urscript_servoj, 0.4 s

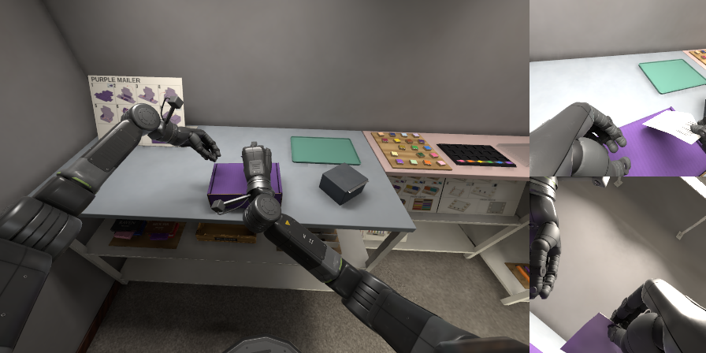R joints 33 10 -45 104 -51 -56 58, 598 -42 965, 87 -9 -49, 50 5 87, 0, tips 15 43 123, 20 52 126, 3 53 124, -12 45 121, -27 50 110. L joints 77 23 -58 54 93 -66 22, 642 76 941, -34 -60 -73, -94 28 21, 13, tips 15 -33 124, 21 -61 126, 4 -61 125, -12 -61 121, -27 -64 109. Torso joints 255. Base. Head -8 40. Camera 114 -11 1347, 71 -11 -70, -14 -99 1
servoj([0.5818, 0.1670, -0.7918, 1.8206, -0.8886, -0.9842, 1.0149]) # right
rq_move(255) # right
set_thumb([0.015, 0.043, 0.123]) # right
set_index([0.020, 0.052, 0.126]) # right
set_middle([0.003, 0.053, 0.124]) # right
set_ring([-0.012, 0.045, 0.121]) # right
set_little([-0.027, 0.050, 0.110]) # right
servoj([1.3502, 0.4091, -1.0179, 0.9478, 1.6285, -1.1554, 0.3873]) # left
rq_move(222) # left
set_thumb([0.015, -0.033, 0.124]) # left
set_index([0.021, -0.061, 0.126]) # left
set_middle([0.004, -0.061, 0.125]) # left
set_ring([-0.012, -0.061, 0.121]) # left
set_little([-0.027, -0.064, 0.109]) # left
set_torso([0.255])
set_base([0.000, 0.000, 0.0000])
set_head([-0.1388, 0.6968])

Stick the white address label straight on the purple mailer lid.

servoj([0.5786, 0.1455, -0.8373, 1.7461, -1.0637, -0.9670, 1.1634]) # right
set_thumb([0.016, 0.064, 0.113]) # right
set_index([0.019, 0.033, 0.117]) # right
set_middle([0.004, 0.045, 0.120]) # right
set_ring([-0.012, 0.044, 0.120]) # right
set_ring([-0.012, -0.062, 0.121]) # left
set_little([-0.027, -0.064, 0.110]) # left
